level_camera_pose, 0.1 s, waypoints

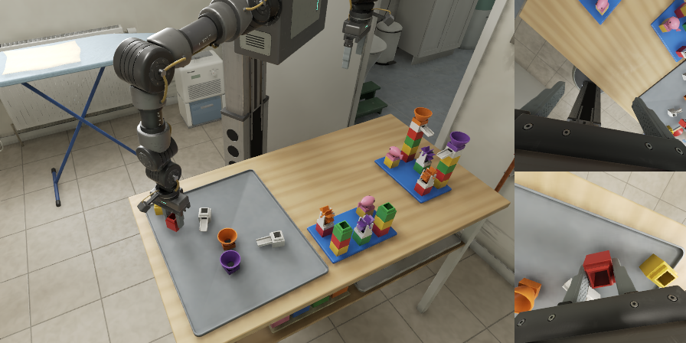R -253 896 744, 0 100 0, -87 0 49, 37. L 314 542 1139, 0 100 0, -53 0 -85, 110. Base. Camera 953, 0 68 74, 100 -1 0
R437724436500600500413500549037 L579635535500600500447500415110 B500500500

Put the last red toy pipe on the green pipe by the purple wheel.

R456717436500600501413500550029
